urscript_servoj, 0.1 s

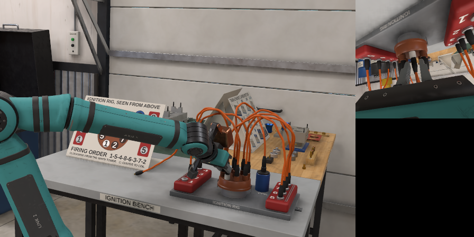R joints 44 -27 129 47 37 -61, 470 -258 127, 80 -16 -58, 19 98 0, 24. Base. Camera -795 -722 539, 87 45 -18, 46 -88 5
servoj([0.7688, -0.4626, 2.2527, 0.8147, 0.6540, -1.0584])
rq_move(200)
set_base([0.000, 0.000, 0.0000])

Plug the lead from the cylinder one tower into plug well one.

servoj([0.7182, -0.5352, 2.2113, 0.5379, 0.7453, -0.7437])
set_base([0.000, 0.000, 0.0001])
